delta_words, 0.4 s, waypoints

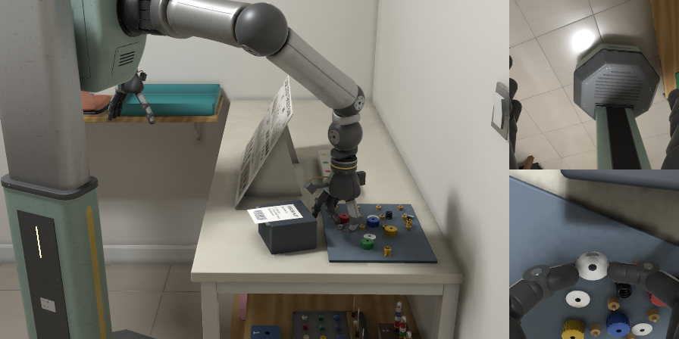R 198 682 1339, 0 100 0, -42 0 91, 21, tips 0 -21 129, 23 86 141, 0 18 130, -23 91 138. L -408 609 2006, 0 100 0, 90 0 -44, 126, tips 0 76 145, 23 -74 147, 0 -74 147, -23 -74 147. Base. Camera 721, 0 37 93, 100 1 0

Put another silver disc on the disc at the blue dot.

R right 2 up 4 tipaway 0 close 15t500503498i500497502m500496498r500500501 L down 1 tipaway 0 B500500500
